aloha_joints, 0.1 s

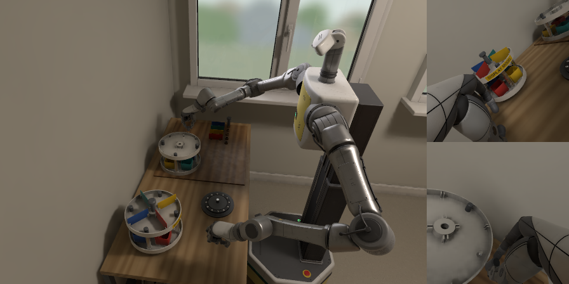R joints 39 47 -48 102 29 -70 57, 696 -254 189, -1 -1 -100, 100 -2 -1, 5, tips 16 36 134, 17 65 135, 7 49 68, -11 46 60. L joints -27 73 -13 120 26 -19 36, 440 476 148, 20 -5 -98, -94 27 -21, 12, tips 16 -31 122, 18 -72 124, 7 -47 80, -11 -43 71. Torso joints 810. Base. Camera 394 1145 1129, 9 -80 -59, -99 -12 2
[-0.464, 1.276, -0.234, 2.097, 0.454, -0.334, 0.626, 0.12, 0.016, -0.031, 0.122, 0.018, -0.072, 0.124, 0.007, -0.047, 0.080, -0.011, -0.043, 0.071, 0.675, 0.814, -0.845, 1.776, 0.507, -1.228, 0.998, 0.05, 0.016, 0.036, 0.134, 0.017, 0.065, 0.135, 0.007, 0.049, 0.068, -0.011, 0.046, 0.060, 0.810, 0.000, 0.000, 0.000]

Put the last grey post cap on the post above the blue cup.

[-0.465, 1.275, -0.234, 2.097, 0.453, -0.333, 0.625, 0.11, 0.016, -0.030, 0.122, 0.018, -0.072, 0.124, 0.006, -0.048, 0.080, -0.011, -0.043, 0.071, 0.736, 0.759, -0.882, 1.688, 0.508, -1.202, 0.988, 0.00, 0.016, 0.047, 0.131, 0.019, 0.055, 0.132, 0.007, 0.049, 0.068, -0.011, 0.046, 0.060, 0.810, 0.000, 0.000, 0.000]
